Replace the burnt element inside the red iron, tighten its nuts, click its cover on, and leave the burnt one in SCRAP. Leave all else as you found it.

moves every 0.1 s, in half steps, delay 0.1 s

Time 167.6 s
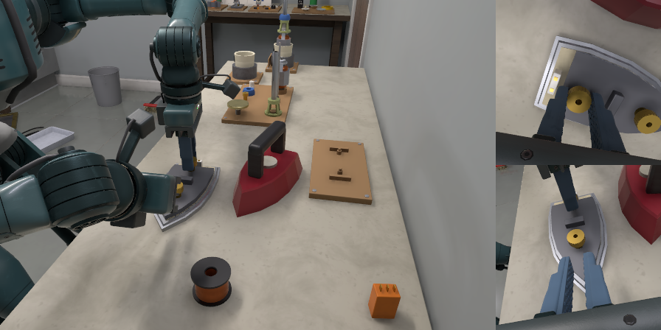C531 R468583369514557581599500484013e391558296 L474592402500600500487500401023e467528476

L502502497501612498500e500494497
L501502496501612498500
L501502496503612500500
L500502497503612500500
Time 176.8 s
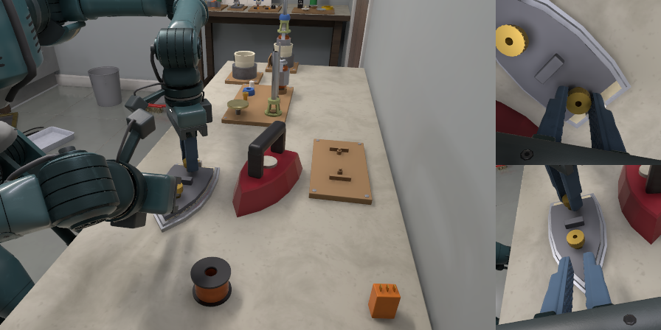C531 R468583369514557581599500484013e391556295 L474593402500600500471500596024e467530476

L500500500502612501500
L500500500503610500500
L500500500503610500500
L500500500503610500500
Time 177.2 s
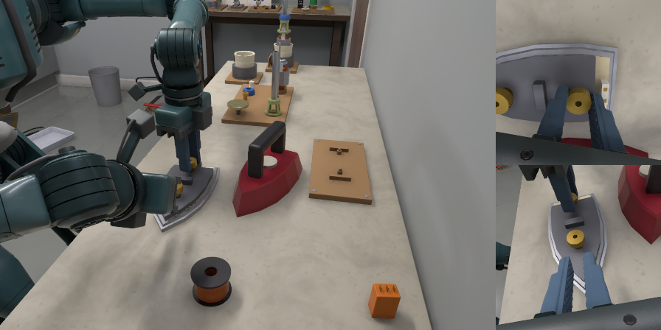C531 R468583369514557581599500484013e391556295 L474593402500600500550500587024e467530476

L500500500503610500500
L500500500503604500500
L500500500501566498500
L500500500501524498500
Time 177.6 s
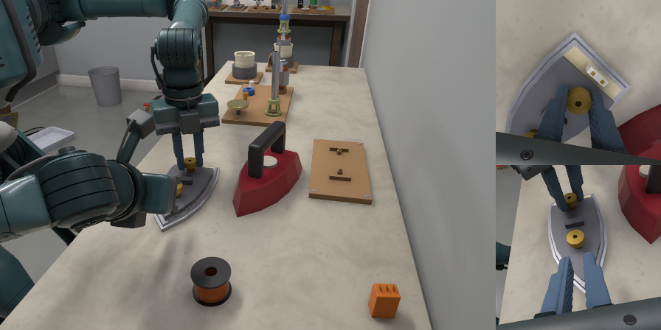C531 R468583369514557581599500484013e391556295 L474593402499600500596501528024e467530476

hold
hold
L500500500501500498510
hold
hold
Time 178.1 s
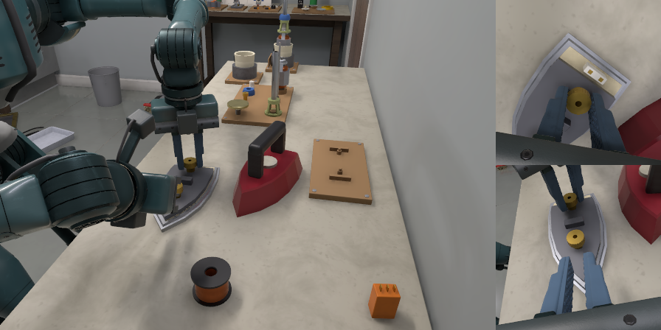C531 R468583369514557581599500484013e391556295 L474593402500600500597501524025e467530476

hold
L500500500500492500500
L500500500500456500500
Re501500498 L500500500498418499500e500494500
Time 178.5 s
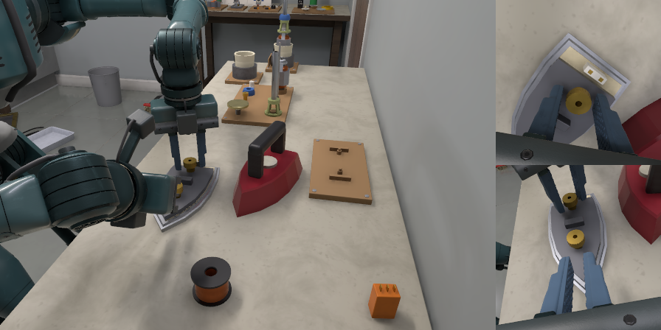C531 R468583369514557581599500484013e391556295 L474593402500600500597500526034e467530476

L500500500498398499500
L500498500497396500500
L500498500497394500500
L500500500499394502500
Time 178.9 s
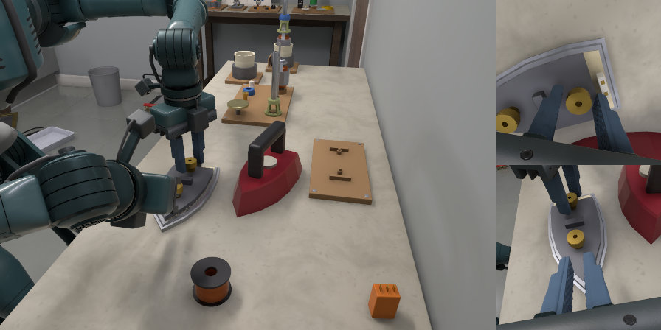C531 R468583369513557581599500484013e391556295 L474593402500600500559500581034e467529476

L500500500499394502500
L500500500500394500500
L500500500500396500500e500492497
L500500500498396499500
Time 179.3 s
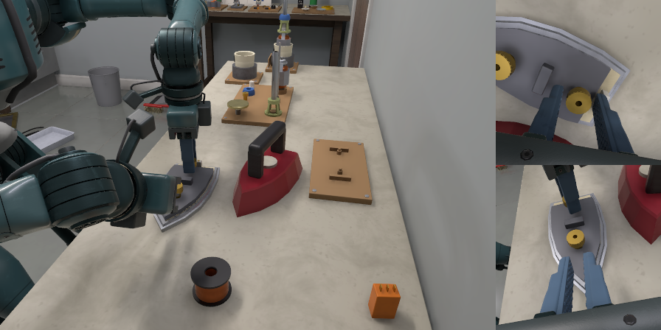C531 R468583369514557581599500484013e391556295 L474593402500600500484500599034e467530476

L500500500498394499500
L500500500498394499500
L500500500497394500500
L500500500497396500500
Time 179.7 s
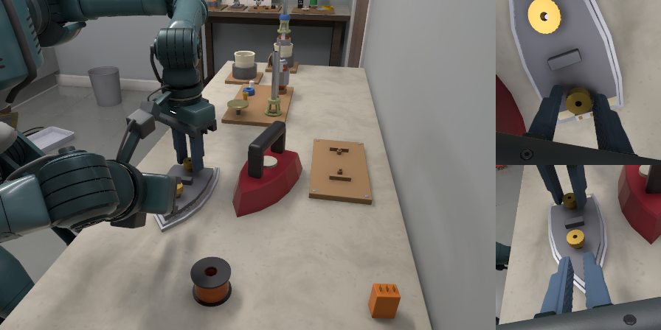C531 R468583369514557581599500484013e391556295 L474593402500600500420500559034e467529476

L500500500500396500500
L500500500500394500500
L500500500498394499500
L500500500498394499500e500494500
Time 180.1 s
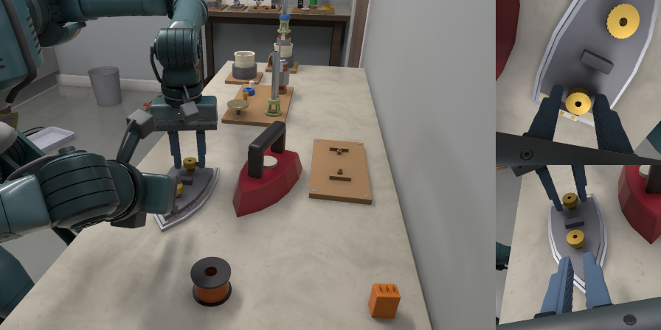C531 R468583369514557581599500484013e391556295 L474593402500600500401500486034e467529476

Re499506502 L498500499497394500500
L500500500497396500500
L500500500500396500500e500494497
L500498500500394500500
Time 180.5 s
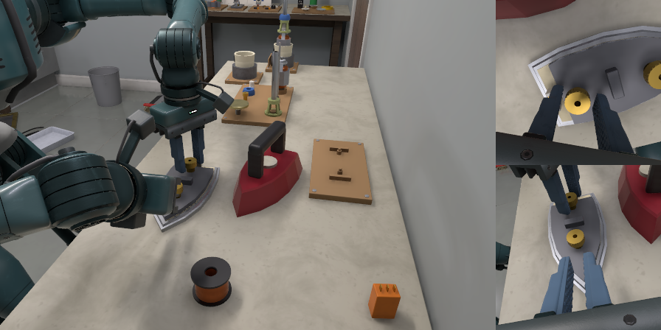C531 R468583369513557581599500484013e391557296 L474593402500600499440499420034e467529476

L500500500500394500500
L502502501500394500500
L500502500498394499500
L500500500498394499500
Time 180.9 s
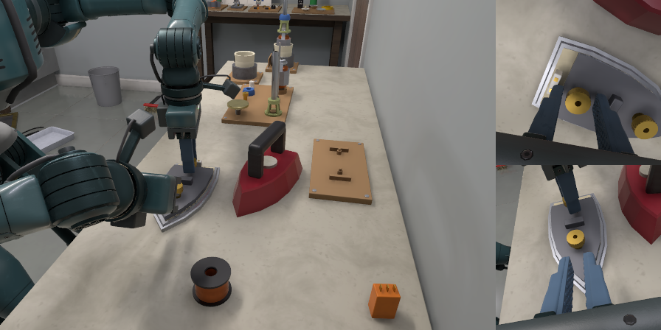C531 R468583369513557581599500484013e391557295 L474593402500600500514500401034e467528476

L500500500497396500500
L500500500499396502500
L500500500499394502500e500490497
L500500500500402500500
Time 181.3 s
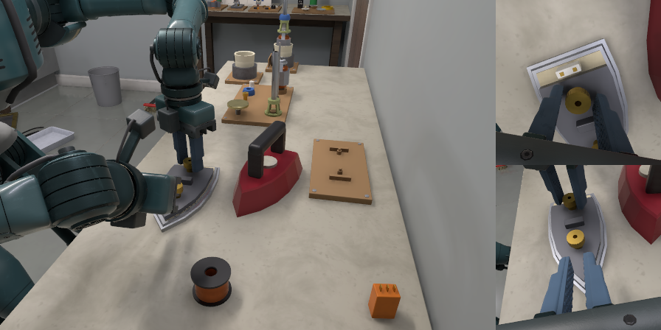C531 R468583369514557581599500484013e391557295 L474593402500600500579500439034e467528476

L500500500500438500500
hold
L500500500500496500500
hold
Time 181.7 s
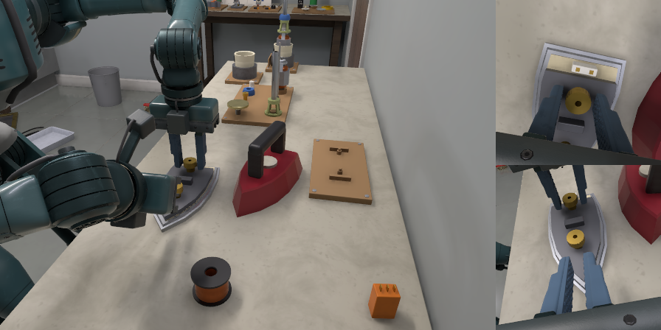C531 R468583369514557581599500484013e391557295 L474593402500600500598500482034e467527476

hold
L500500500500502500466
hold
hold
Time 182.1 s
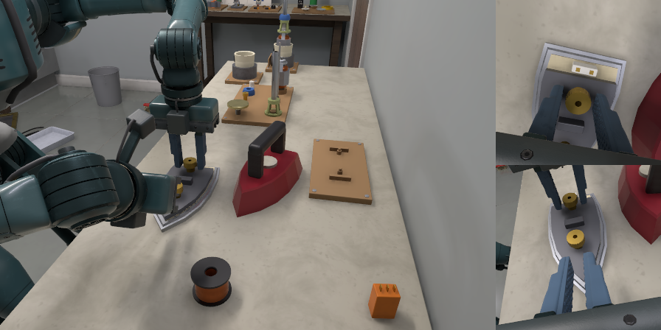C531 R468583369514557581599500484013e391557295 L474593402500600500598500482029e467527475

hold
L500500500500502500500
L500500500500516500500
L500502500500536500500
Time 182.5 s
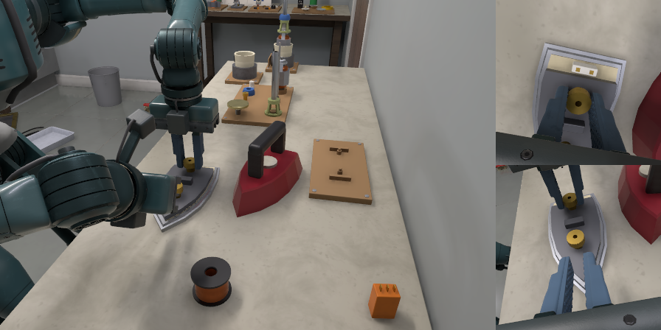C531 R468583369514557581599500484013e391557295 L474593402500600500598500481024e467527475

L500502500500566500500
L500502500500594500500
L500502500500606500500
L500502500501610498500
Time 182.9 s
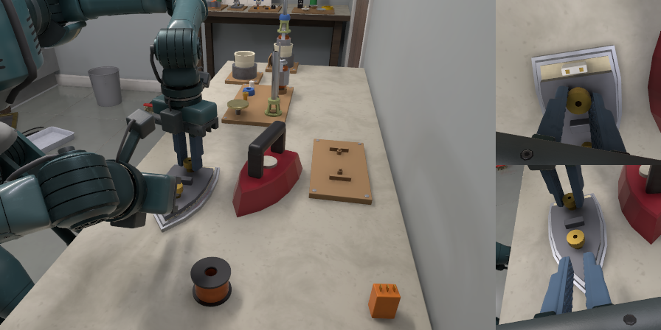C531 R468583369514557581599500484013e391557295 L474593402500600500580500439024e467527476

L500502500501610498500
L500502500503610500500
L500500500503610500500
L500500500503610500500
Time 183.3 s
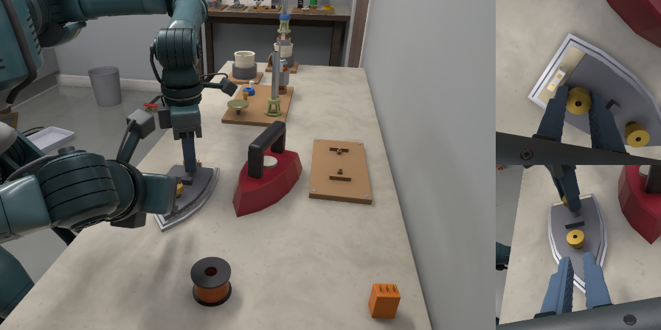C531 R468583369514557581599500484013e391557295 L474593402500600499511499401024e467528476

L500500500502610501500
L500500500503612500500
L500500500503612500500
L500500500503610500500
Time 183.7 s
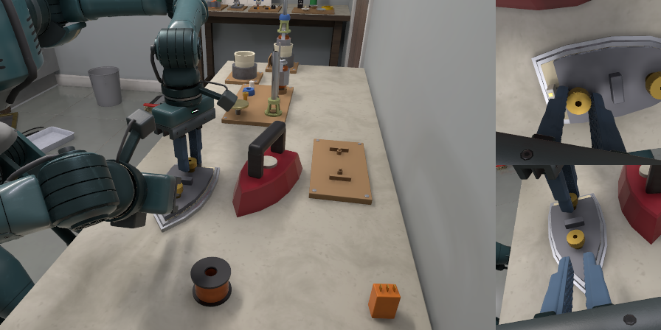C531 R468583369514557581599500484013e391557295 L474593402500600499435499424024e467529476

L500500500501610498500
L500500500501610498500
L500500500501610498500
L500500500503610500500
